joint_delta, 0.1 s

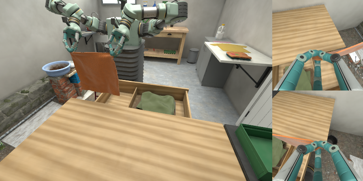R joints 125 37 -112 113 -125 67 -9, 594 -126 1154, 68 19 -71, -12 -93 -36, 0, tips 0 -4 148, 5 4 148, -9 7 147. L joints 119 38 -103 112 -129 76 -14, 595 121 1154, 68 -18 -71, 12 -93 35, 0, tips 0 6 147, 6 -2 147, -9 -5 148. Torso joints 363. Base. Camera 1180 381 1358, -80 -19 -57, -24 97 1

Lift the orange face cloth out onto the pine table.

R502500500502500502500552t500534473i463477458m538476462 L501501500502499501501552t500467475i461520460m542524459 B500500500
